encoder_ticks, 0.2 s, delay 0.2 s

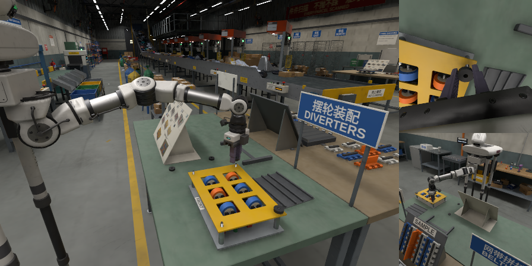R joints -20 105 115 54 62 81 -148, 908 -49 109, -1 0 -100, 87 50 -1, 27. Torso joints 681. Base. Camera 534 -775 534, 27 89 -36, 96 -29 -1
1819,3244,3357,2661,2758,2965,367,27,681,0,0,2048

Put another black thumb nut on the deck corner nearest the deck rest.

1800,3244,3350,2691,2761,2931,358,0,681,0,0,2048
